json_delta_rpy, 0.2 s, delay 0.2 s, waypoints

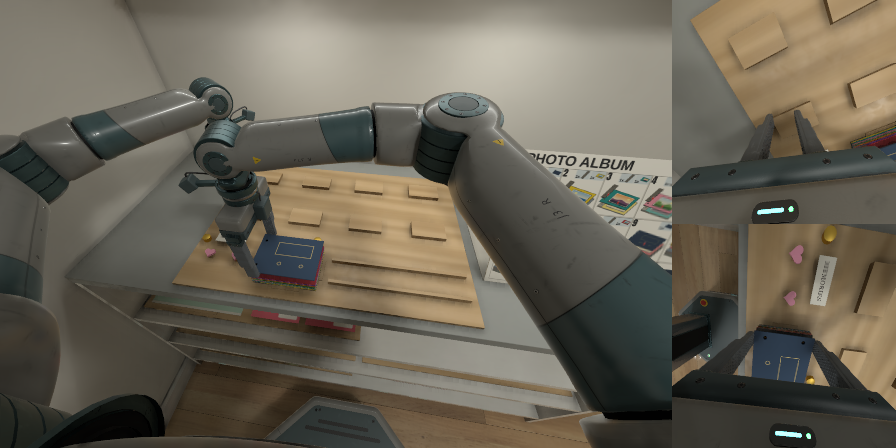R 452 235 65, 1 -1 -100, 100 -1 1, 109. L 645 361 62, 0 0 -100, -29 -96 0, 39. Base. Head 9 47. Camera 135 15 528, 67 10 -73, 15 -99 0

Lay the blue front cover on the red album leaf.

{"right": {"position": {"x": 0.0, "y": 0.7, "z": -13.9}, "rotation": {"roll": 0.3, "pitch": 0.1, "yaw": 0.5}, "grip": 0.78}, "left": {"position": {"x": 0.2, "y": -0.1, "z": 0.0}}, "base": {"forward": -0.2, "left": 0.2, "turn_left": 0.0}, "head": {"pan": -0.4, "tilt": -0.1}}
